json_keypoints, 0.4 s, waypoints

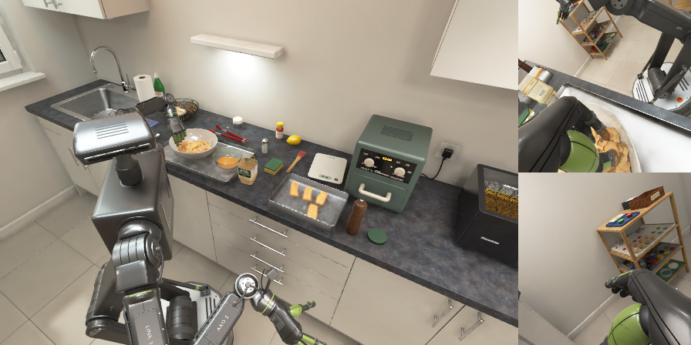R 485 -419 111, 90 -4 -43, -4 -100 0, 96, tips 15 -12 123, 21 106 124, 4 106 126, -13 107 121, -27 101 104. L 92 611 89, -1 -1 -100, -31 95 -1, 5, tips 15 -32 124, 15 -62 125, 6 -43 74, -10 -40 66, -21 -39 60. Base. Camera 255 -701 911, 16 76 -63, 98 -21 1
{"right": {"points": [376.7, -414.4, 162.7, 487.7, -361.2, 111.5, 482.6, -477.1, 111.4], "thumb": [15.3, -12.4, 123.0], "index": [20.9, 106.2, 124.0], "middle": [3.9, 106.3, 125.5], "ring": [-12.6, 106.7, 121.5], "little": [-27.3, 101.2, 103.9]}, "left": {"points": [92.9, 612.1, 209.1, 88.3, 622.8, 89.0, 96.0, 598.7, 89.2], "thumb": [15.1, -32.1, 124.4], "index": [15.4, -61.6, 124.9], "middle": [6.4, -43.3, 73.9], "ring": [-9.6, -40.0, 65.8], "little": [-21.3, -39.1, 59.5]}, "base": [0.0, 0.0, 0.000]}

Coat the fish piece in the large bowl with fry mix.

{"right": {"points": [377.5, -414.5, 162.3, 488.4, -361.2, 110.9, 483.3, -477.1, 110.7], "thumb": [15.1, -13.0, 123.2], "index": [20.9, 106.4, 124.1], "middle": [3.8, 106.5, 125.5], "ring": [-12.5, 105.8, 121.5], "little": [-28.2, 104.3, 102.0]}, "left": {"points": [130.1, 628.1, 224.0, 138.4, 645.2, 104.7, 148.4, 620.4, 104.9], "thumb": [15.1, -31.1, 124.4], "index": [15.4, -62.6, 125.9], "middle": [6.4, -43.3, 74.9], "ring": [-9.6, -40.0, 66.2], "little": [-21.4, -39.1, 60.0]}}
